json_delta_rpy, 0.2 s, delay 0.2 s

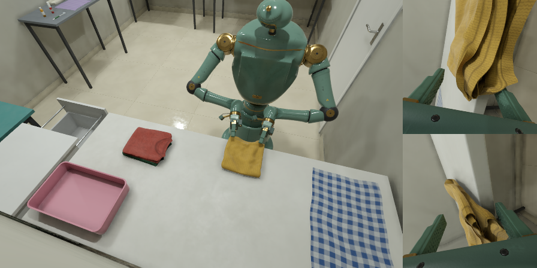R 503 -74 21, 94 16 -30, -31 1 -95, 81. L 502 78 19, 95 -13 -30, -30 1 -95, 81. Base. Camera 1237 15 964, -58 -22 -78, -32 95 -3

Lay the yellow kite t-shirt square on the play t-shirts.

{"right": {"position": {"x": -1.2, "y": -0.5, "z": 3.8}, "grip": 0.55}, "left": {"position": {"x": -0.9, "y": 0.3, "z": 3.5}, "grip": 0.55}}
